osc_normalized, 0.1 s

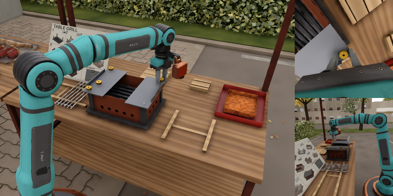R 747 -93 148, -1 0 -100, 99 -12 -1, 34. Base. Camera -106 -711 796, 62 52 -59, 64 -77 0

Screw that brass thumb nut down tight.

[0.000, 0.000, 0.000, 0.009, 0.001, 0.314, 0.39, 0.000, 0.000, 0.000]
